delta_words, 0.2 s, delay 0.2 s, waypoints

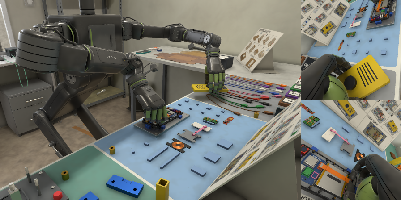R 18 368 637, 2 100 -3, 70 -4 -71, 0, tips 18 36 106, 19 58 108, 7 45 66, -10 41 59, -22 40 54. L 276 335 927, -3 100 0, -2 0 100, 68, tips 15 -7 124, 21 -90 125, 4 -90 125, -12 -90 121, -27 -85 109. Base. Camera 388, 0 40 92, 100 -1 0

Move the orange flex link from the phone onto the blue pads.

R up 4 away 2 tipaway 0t501514492i503485491m500500499r499501499l500501499 L right 0 tipaway 0 close 15t505439476i500539493m501520496r501510500l500500500 B500500500
